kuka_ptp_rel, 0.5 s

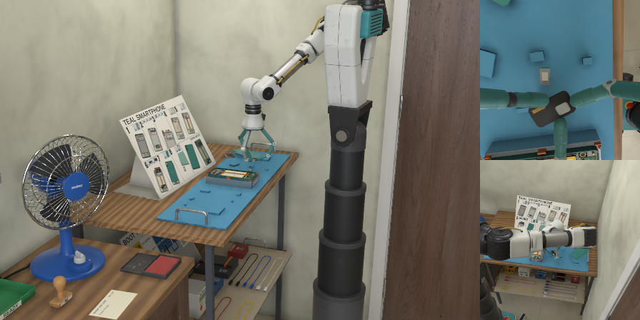R joints 74 58 -116 108 68 -56 -92, 460 -318 36, -2 2 -100, -87 50 3, 26, tips 0 -20 167, 17 9 167, -16 10 167. Torso joints 546. Base. Camera -507 1681 809, 43 -84 -32, -89 -46 1

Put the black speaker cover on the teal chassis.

PTP_REL {A1 2.34, A2 -5.17, A3 -6.38, A4 6.89, A5 -7.27, A6 1.59, A7 -33.77}
GRIP(11.3)
SET_torso({t1 0.9})
